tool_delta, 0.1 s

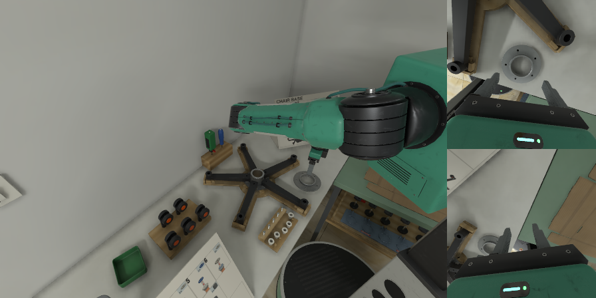R 599 685 833, 0 100 0, 99 0 -17, 47. L 392 733 711, 0 100 0, 50 0 86, 95. Base. Camera 852, -3 65 76, 100 5 0

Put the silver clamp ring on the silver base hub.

R500499500500500500500 L501501508 B500500500
